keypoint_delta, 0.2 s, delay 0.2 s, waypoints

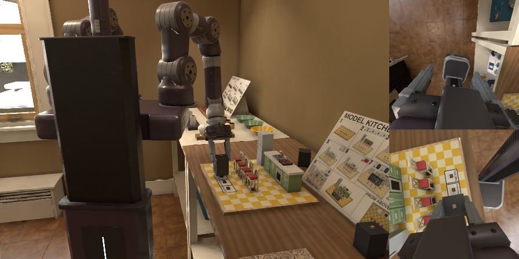R 93 399 981, 9 87 -48, -98 0 -17, 47. L -312 329 1330, 0 100 0, 100 0 -8, 94. Base. Camera 493, -1 28 96, 100 2 0

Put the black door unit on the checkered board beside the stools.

R500503500488501499512501503 L500501500 B501500500
